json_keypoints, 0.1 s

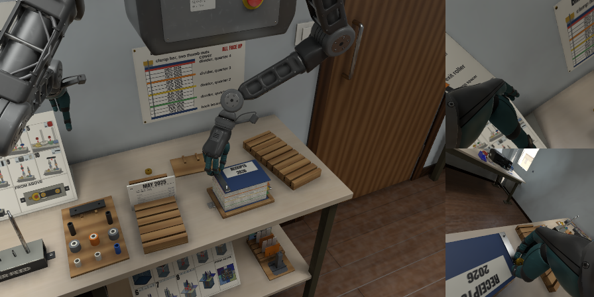R 83 -55 112, 0 0 -100, -57 82 0, 15, tips 18 33 124, 24 61 124, 6 67 125, -10 41 57. L 283 347 295, 0 0 -100, -100 0 0, 96, tips 15 12 123, 21 -106 124, 4 -106 125, -13 -107 122. Base. Camera -777 295 915, 73 -31 -61, -39 -92 0
{"right": {"points": [83.0, -55.1, 232.0, 93.5, -69.9, 112.1, 73.4, -40.7, 112.0], "thumb": [18.1, 33.5, 123.8], "index": [23.6, 61.2, 124.0], "middle": [6.2, 66.6, 125.3], "ring": [-10.0, 41.1, 57.4]}, "left": {"points": [283.1, 347.1, 414.8, 225.0, 346.9, 294.9, 341.0, 346.8, 294.8], "thumb": [15.1, 12.0, 123.1], "index": [21.1, -105.7, 124.2], "middle": [4.0, -106.2, 125.3], "ring": [-12.5, -106.9, 121.5]}, "base": [0.0, 0.0, 0.000]}

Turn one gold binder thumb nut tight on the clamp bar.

{"right": {"points": [84.8, -54.0, 233.0, 87.7, -63.4, 113.0, 84.4, -43.0, 113.1], "thumb": [14.1, 38.5, 121.8], "index": [22.9, 59.3, 124.0], "middle": [6.0, 57.3, 122.8], "ring": [-10.0, 41.9, 55.8]}, "left": {"points": [283.6, 347.3, 415.4, 225.6, 347.4, 295.4, 341.6, 347.4, 295.4]}}
